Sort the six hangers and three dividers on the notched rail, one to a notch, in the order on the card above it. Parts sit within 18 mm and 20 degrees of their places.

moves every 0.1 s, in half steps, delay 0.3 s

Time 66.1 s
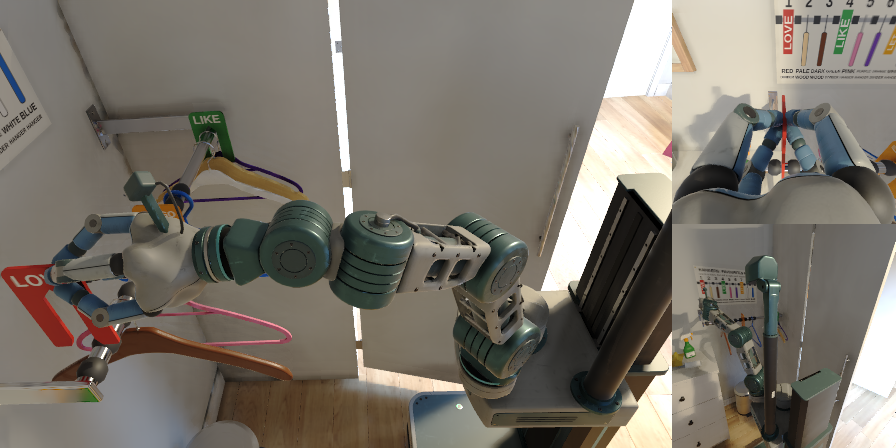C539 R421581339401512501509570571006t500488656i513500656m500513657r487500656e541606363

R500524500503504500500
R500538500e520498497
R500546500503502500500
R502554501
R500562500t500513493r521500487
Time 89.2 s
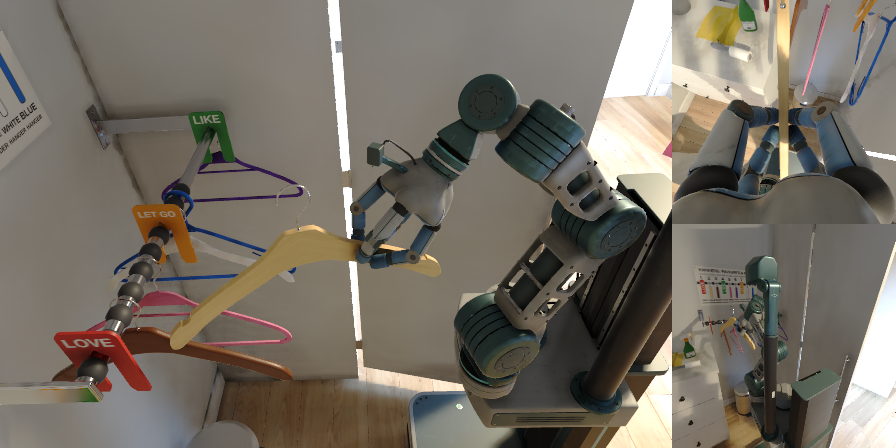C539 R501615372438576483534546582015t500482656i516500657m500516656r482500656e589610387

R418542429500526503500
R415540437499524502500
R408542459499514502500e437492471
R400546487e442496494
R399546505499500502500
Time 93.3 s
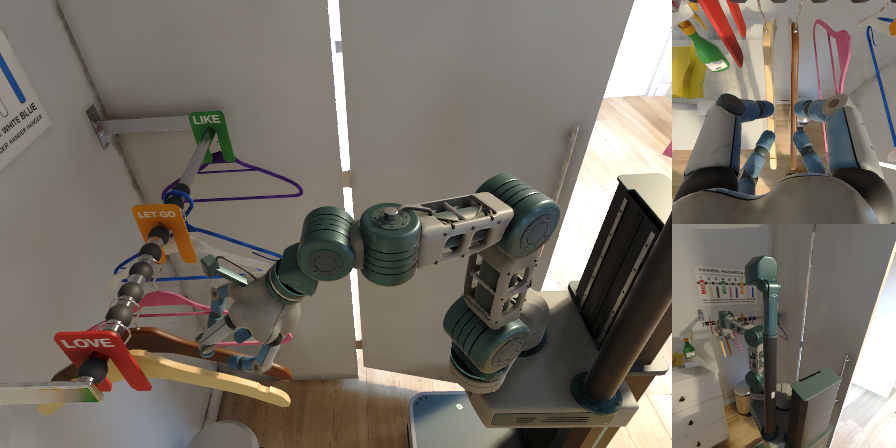C539 R447637361431572501552549570043t500469657i531500657m500531657r468500658e560603384

R491478613501500518500
R492478611501500518500e522518527
R491480608500500517500e515516524
R492480611500500517500
R491480613500500517500
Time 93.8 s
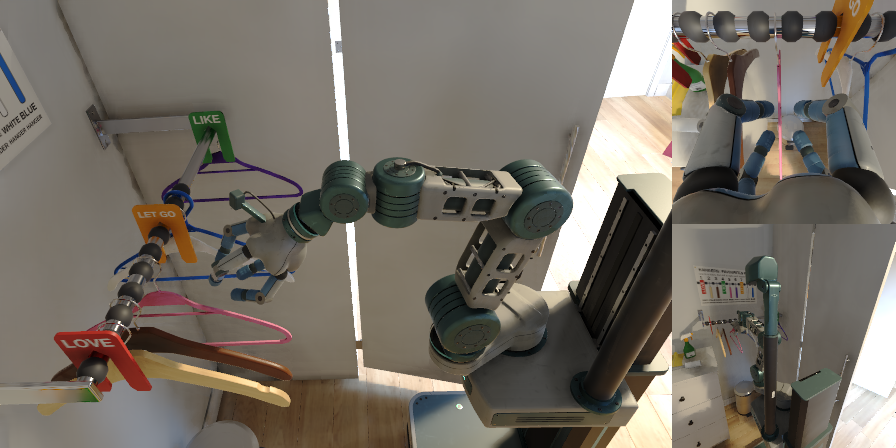C539 R445631391420560501543556570043t500469657i531500657m500531657r469500658e568607395

R492480611498498519500
R490480610498498519500
R492480611500500517500
R492480611500500517500
R490480610500500520500
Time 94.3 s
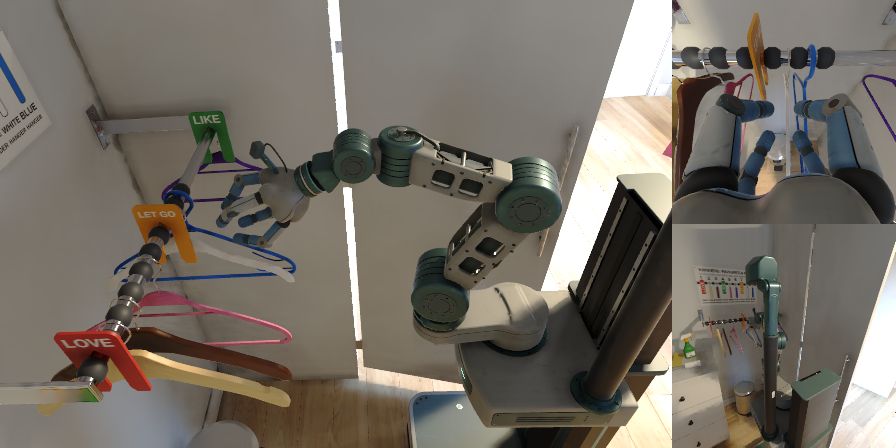C539 R443625420411546501533563570043t500469657i531500657m500531657r469500658e568610404

R491480613500500520500
R489480612501500518500
R492478611500500517500
R492480611498500519500
R492480611500500520500
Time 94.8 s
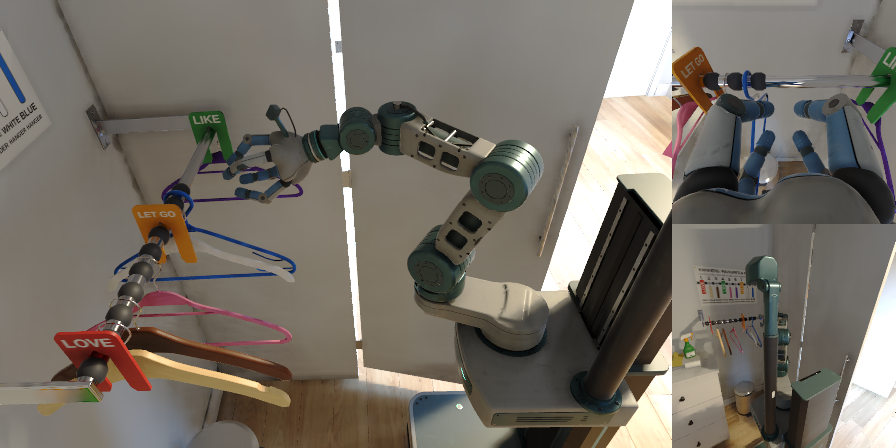C539 R440619450405530501522567571043t500469657i531500657m500531657r469500658e561606417

R490480610500500520500
R489482604501500518500
R491484598500500517500
R493486580499500514500
R495490556500500510500
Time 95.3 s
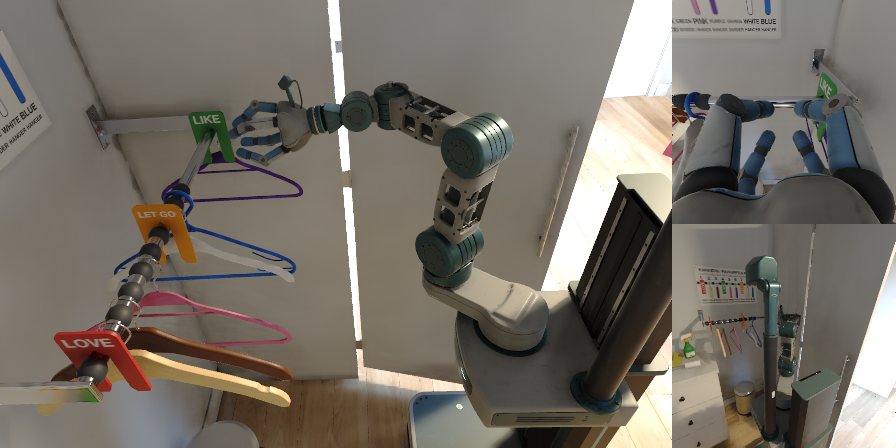C539 R438613479401514501511570570043t500469657i531500657m500531657r469500658e552603437

R497494528501500506500
hold
hold
hold
R480502500t500504500i495500500m500495500r505500500
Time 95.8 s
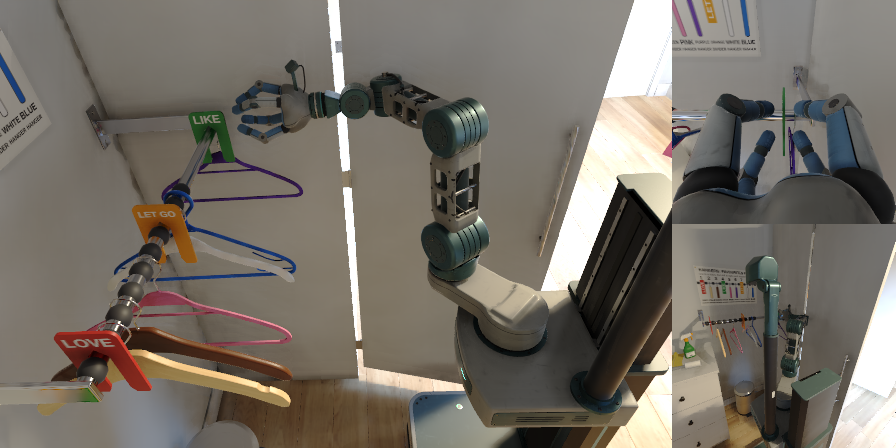C539 R436610495400506501505571571043t500469657i531500657m500531657r469500658e549603449

R461502498
R448504496t500504500m500495500r505500500
R450504497500500503500t500504500i495500500m500495500r505500500
R457502498t500504500m500495500r505500500
R464502501t500504500i495500500m500495500r505500500
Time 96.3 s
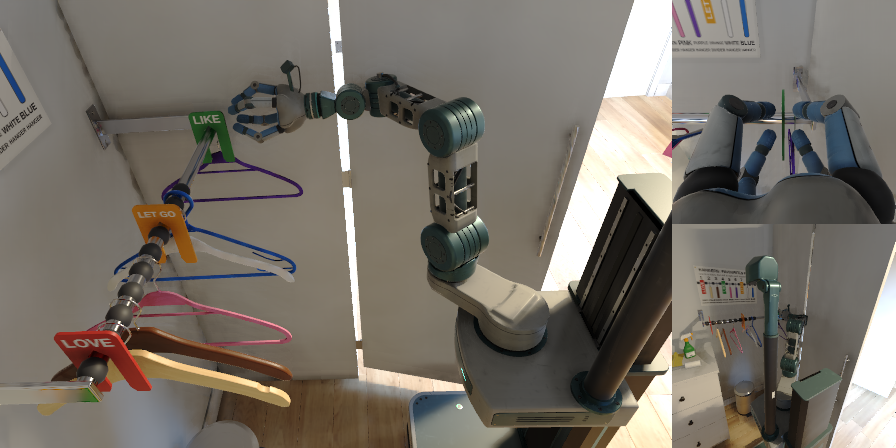C539 R431611495400506501505571571035t500473657i527500657m500527657r472500658e545604450

R480502500t500504500i495500500m500495500r506500500
Rt500504500i495500500m500495500r506500500
Rt500504500i495500500m500495500r506500500
R500498500t500504500i495500500m500495500r506500500
Rt500504500i495500500m500495500r506500500
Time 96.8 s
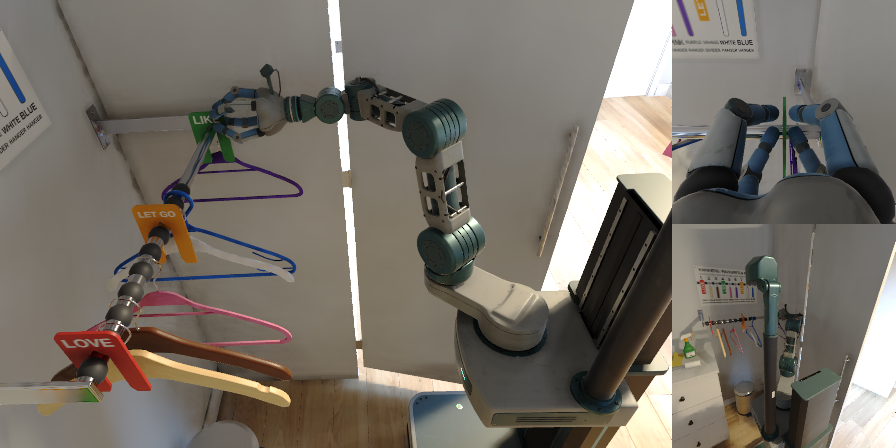C539 R422612494400505501504571571022t500479657i521500657m500520657r480500658e540605452

R500500500t500504500i495500500m500495500r503500500
Rt500505500i495500500m500500499r500500499
Rt500503498i495500497m500494497r508500496
Rt500508495i486500491m500484491r518500490
Rt500513491i477500485m500475485r526500484
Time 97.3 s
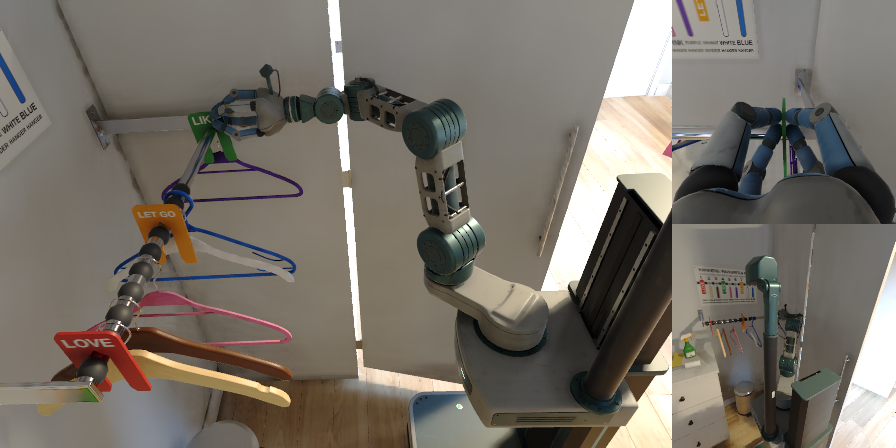C539 R422611494400504501504571571012t500484658i515500658m500515658r485500659e540605452

Rt500515491i476500484m500474484r526500483
Ri477500486r526500484
Rt500513493m500476485
hold
R500496500r525500484
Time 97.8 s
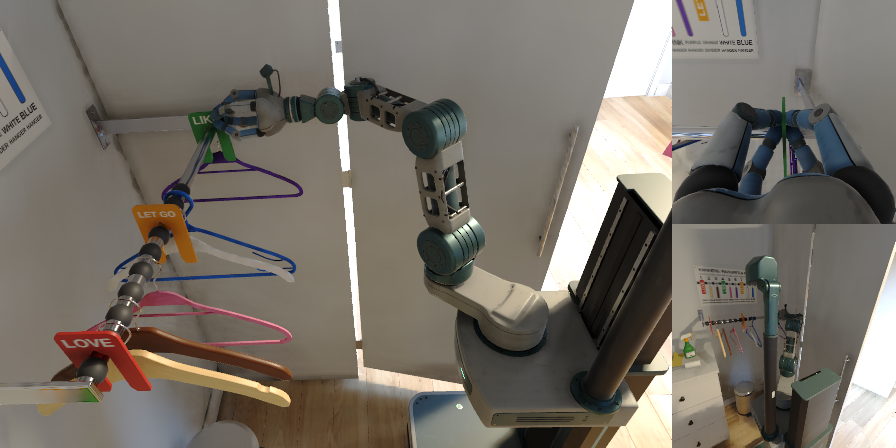C539 R422611494400504501504571571007t500487656i513500656m500513657r488500657e540605452

R500476500
R500450500
R501424498
R501404498
R502392497
R502394487
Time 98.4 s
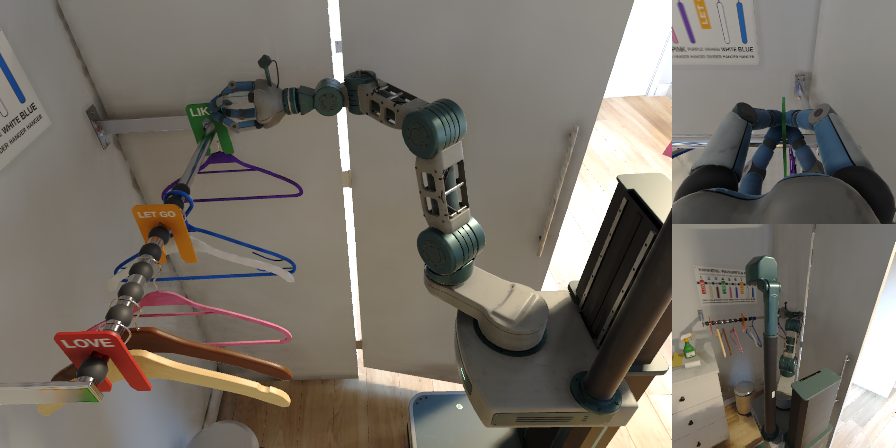C539 R422602494400505501504571571007t500487656i513500656m500513657r488500657e540605452

R502424451
R499454412
R497474388
R499486387
R501492391
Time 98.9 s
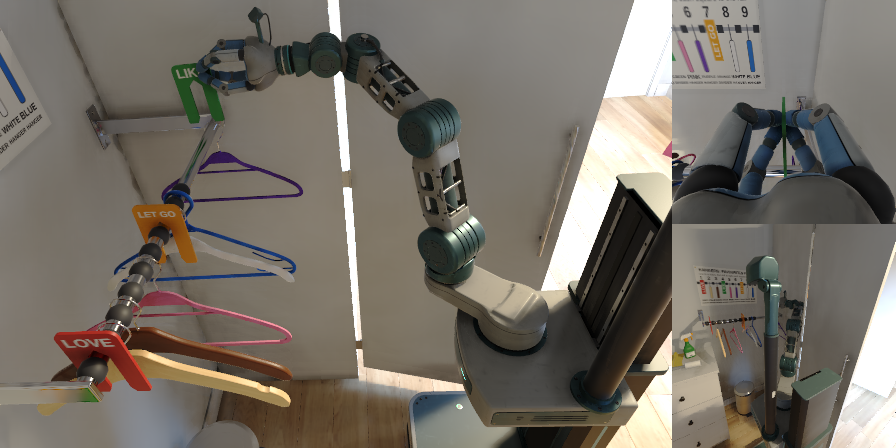C539 R422580485400505501504571571007t500487656i513500656m500513657r488500657e538605450

R501490388
R499490384
R499490387
R499490387
R499490387
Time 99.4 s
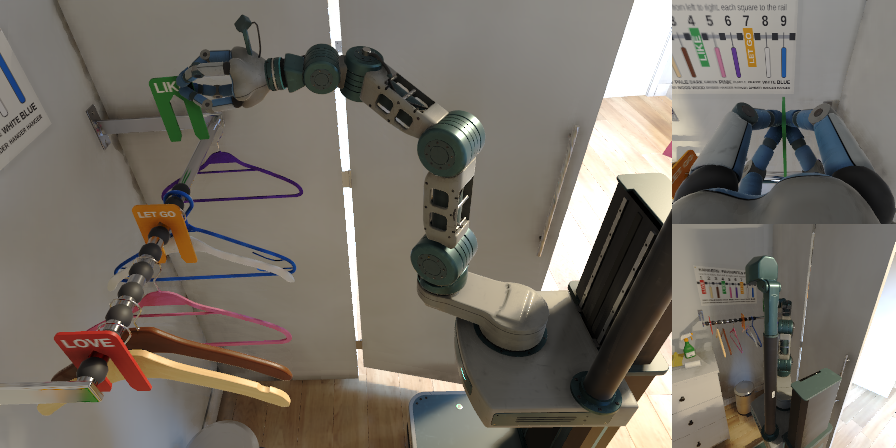C539 R422577455400504501503571571007t500487656i513500656m500513657r488500657e545603429

R499492387e513502435
R501490388
R501492388
R499492387
R499496387
